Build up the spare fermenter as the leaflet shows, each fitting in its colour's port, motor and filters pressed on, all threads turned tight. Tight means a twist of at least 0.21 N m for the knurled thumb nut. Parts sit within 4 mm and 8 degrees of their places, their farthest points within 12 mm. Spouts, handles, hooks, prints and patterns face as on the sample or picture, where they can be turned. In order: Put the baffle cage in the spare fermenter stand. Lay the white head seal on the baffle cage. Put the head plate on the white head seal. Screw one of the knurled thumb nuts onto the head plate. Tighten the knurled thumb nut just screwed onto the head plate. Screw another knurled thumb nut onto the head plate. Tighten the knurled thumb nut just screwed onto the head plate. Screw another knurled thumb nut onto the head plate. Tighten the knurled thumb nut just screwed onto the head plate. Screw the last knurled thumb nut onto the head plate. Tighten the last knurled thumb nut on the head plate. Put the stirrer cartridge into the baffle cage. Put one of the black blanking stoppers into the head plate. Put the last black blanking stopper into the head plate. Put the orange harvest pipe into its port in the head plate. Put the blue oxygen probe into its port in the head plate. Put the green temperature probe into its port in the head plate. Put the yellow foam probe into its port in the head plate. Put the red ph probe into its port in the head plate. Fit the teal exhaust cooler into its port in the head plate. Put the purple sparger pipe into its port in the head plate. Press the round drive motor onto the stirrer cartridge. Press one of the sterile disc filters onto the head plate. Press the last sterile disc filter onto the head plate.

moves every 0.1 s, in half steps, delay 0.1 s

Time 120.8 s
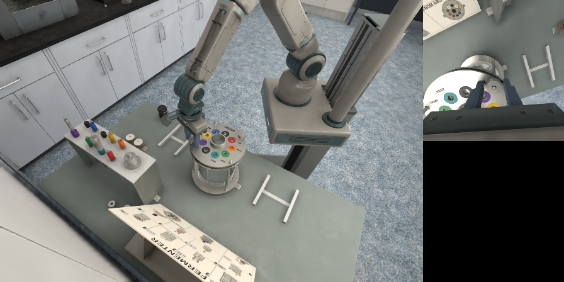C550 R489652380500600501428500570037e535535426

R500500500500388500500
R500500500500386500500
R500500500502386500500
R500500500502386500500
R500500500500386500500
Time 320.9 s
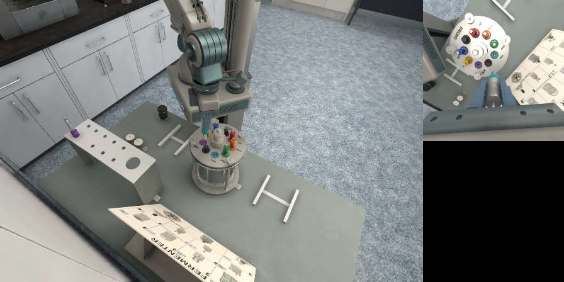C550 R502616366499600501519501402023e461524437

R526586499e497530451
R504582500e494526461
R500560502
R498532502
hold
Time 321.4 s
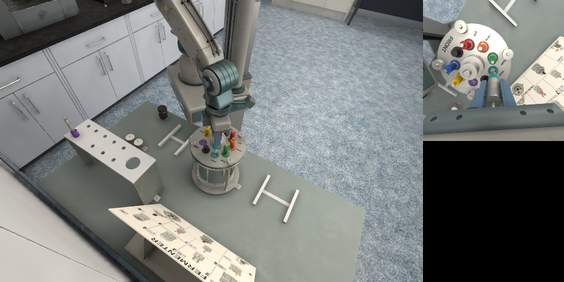C550 R508634366500600501520501402023e461531426

hold
hold
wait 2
R500500500
R502506500
R502510500
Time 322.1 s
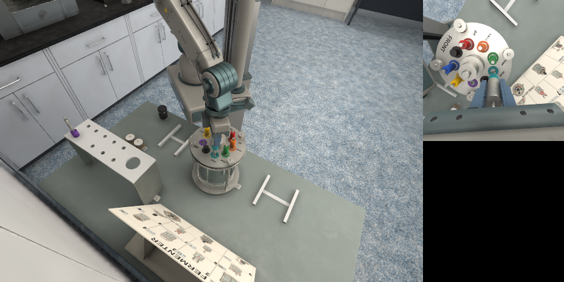C550 R508635366500600501520501402023e461532425

R500510500
R500510500
R500510502
R500510502
R498510502
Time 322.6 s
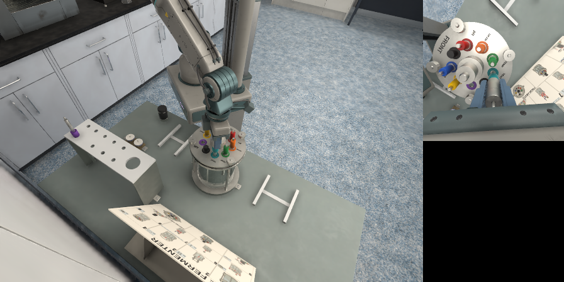C550 R508638366500600501520501402023e461533423

R500510500
R500512500
R500514500
R500516498
R500516498
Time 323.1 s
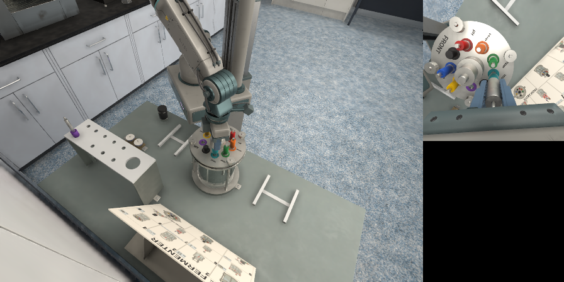C550 R508640366500600501520501402023e461533422

R500516498
R498514500
R498514500
R498516498
R500516498
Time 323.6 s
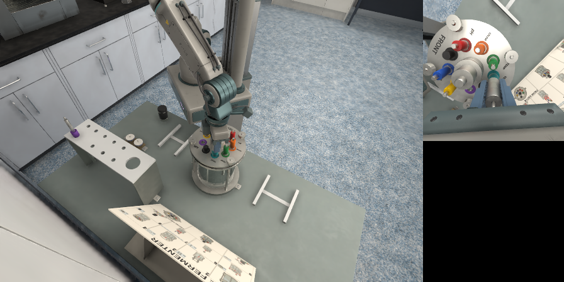C550 R508643366500600501521501402023e461535421

R500516498
R500514498
R500512498
hold
hold
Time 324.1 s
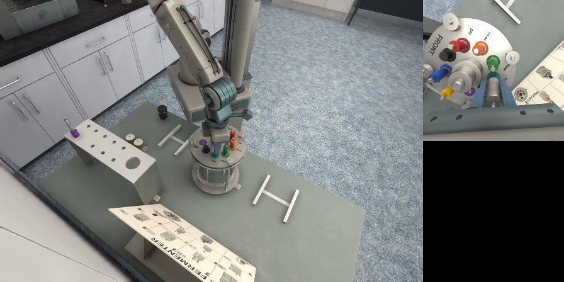C550 R508645366499600501520501402023e461536419

R498506498
R498502498500498500510
R498502498500498500507
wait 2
R500494502
R500472500
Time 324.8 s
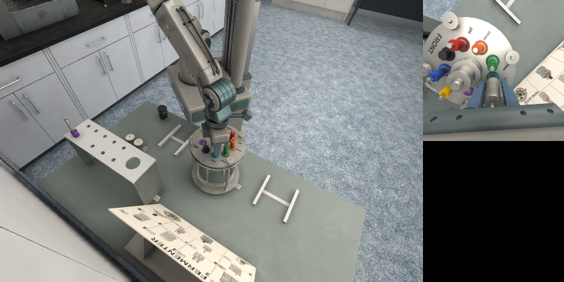C550 R508645366500600501521501402030e461536419

R500444500
R500416500
R500398502
R496390502
R488396503500502500497
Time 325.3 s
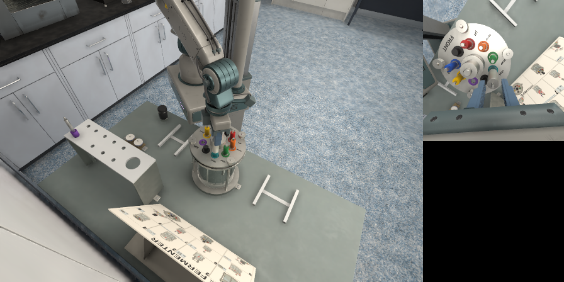C550 R508629366500600501521501402030e462530428

R455426507500504500500
R418458513500504500500
R395486519502506500500
R389498520502506500500
R389504518500506500500
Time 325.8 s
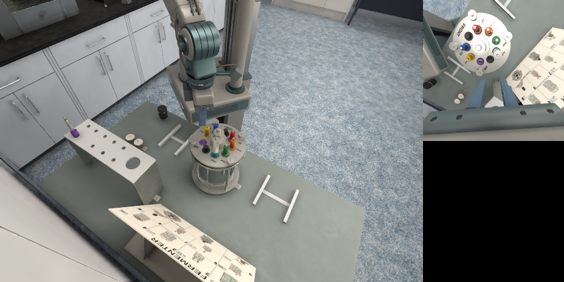C550 R493613368500600501518501402027e460523443

R389506518500506500500e471496541
R389504520500506502500e470500535
R389504520500506502500e472502531
R391504518500506500500
R391504518500506500500
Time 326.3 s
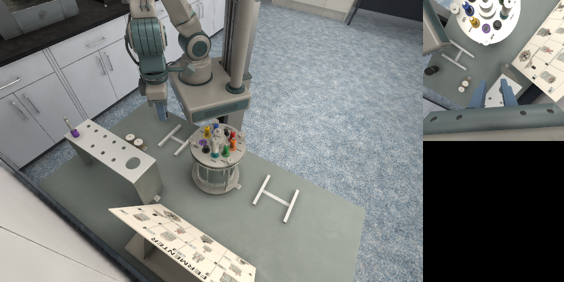C550 R465614373500600501513501401027e453522453

R389506518500506500500
R389504520500506502500
R389504520500506502500
R391504518502508500500
R391504518500506500500
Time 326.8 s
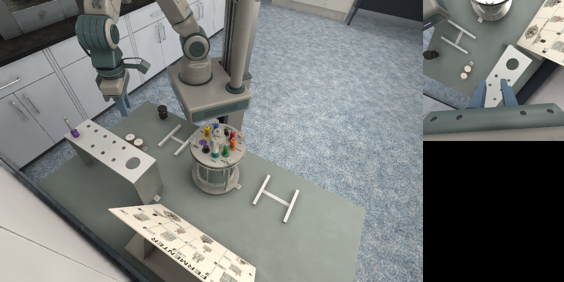C550 R436615378500600501507501400027e444524459

R389506518500506500500
R389504520500506502500
R389504518500506502500
R391504518500506500500
R391506518500506500500
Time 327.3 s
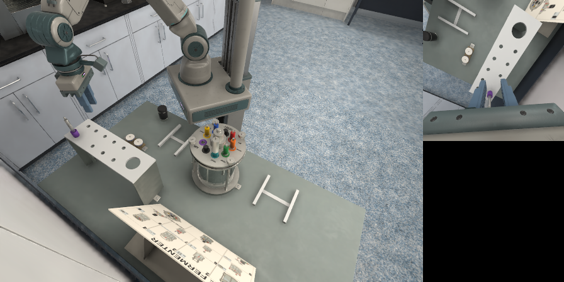C550 R408616383500600501502501400027e433530462

R389508518500506502500
R395514519500506502500
R420542513500506500500
R449576509
R475594503
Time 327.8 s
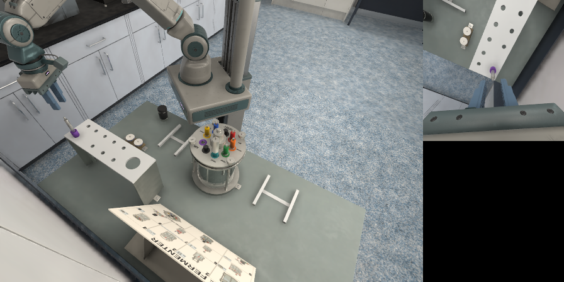C550 R381620387501600501496501400027e421539461

R494592501e468534495
R502582500500500502500e475530493
R502570498e481526492
R502558498
R500548500
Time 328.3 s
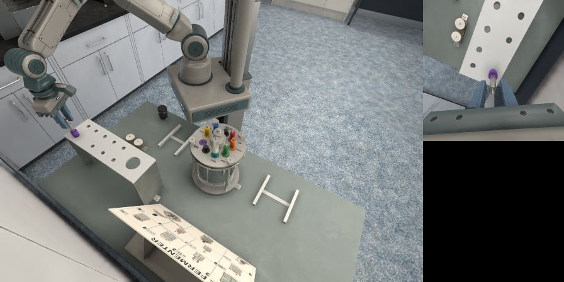C550 R378643388500600501496501400027e413548459

R500528502
hold
R502500500
hold
hold
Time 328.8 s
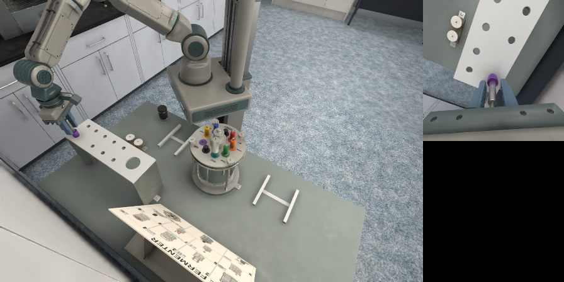C550 R378649388500600501496501400027e412551458

R500500502
R502500504500500500473
hold
hold
hold
R500494502
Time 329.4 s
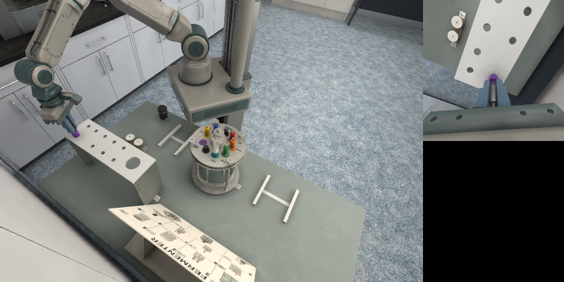C550 R379649388500600501496501400011e412551458

R500472502
R500444500
R500422500
R500412500
R500408500
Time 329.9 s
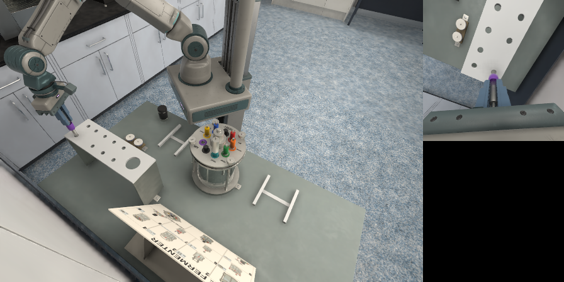C550 R379637388500600501496501400011e415547460

R500406500
R500406500
R500408500
R500408500
R502406500
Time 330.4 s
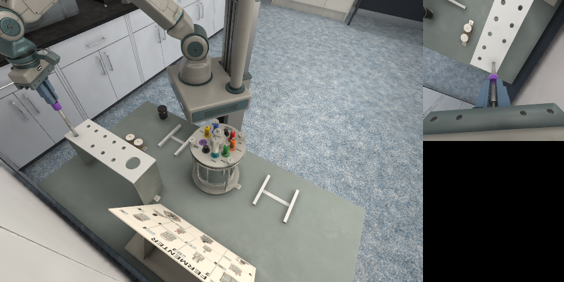C550 R378613388500600501496501400011e422539462

R518404498
R539408496e532472503
R569434495
R593464494
R610486492
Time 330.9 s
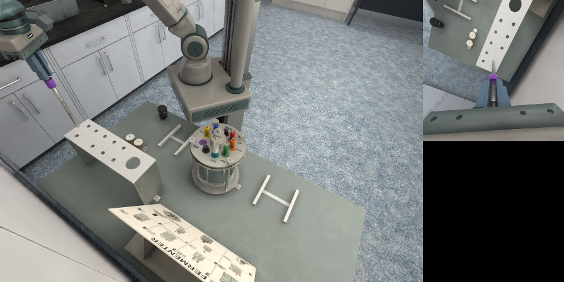C550 R388592387500600501496501400011e430532463

R614494492
R612496492500502500500
R611496494
R612496492
R612496492
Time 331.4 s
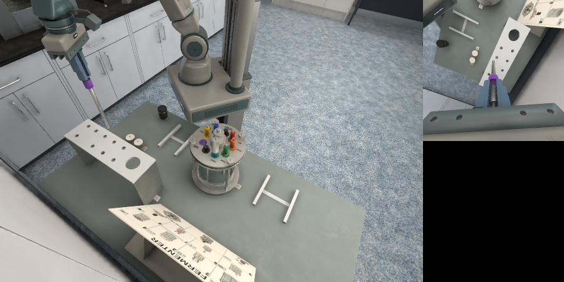C550 R418591385499600501495501400011e447521466

R612496492
R612496492500502498500
R612496492
R612496492
R612496492
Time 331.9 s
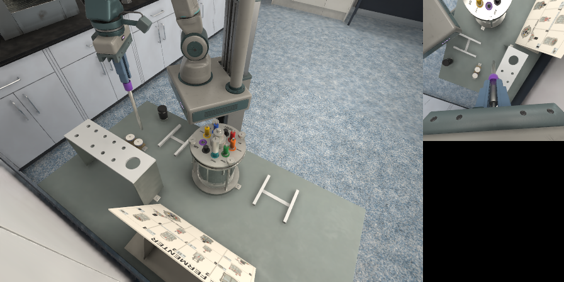C550 R447590383500600501494501400011e465515466

R611496494
R611496494
R612496492
R612496492500502500500
R608500492
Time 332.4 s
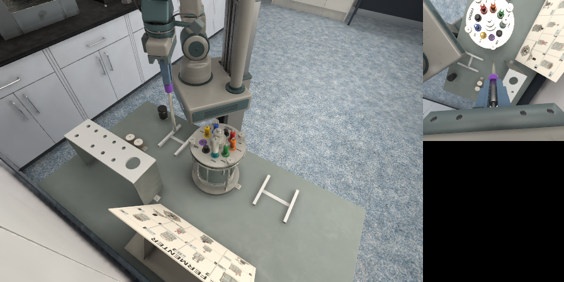C550 R476589381500600501493501400011e480513467

R599514493
R587532493
R555546496
R524548499e463510472
R506530501e476506483
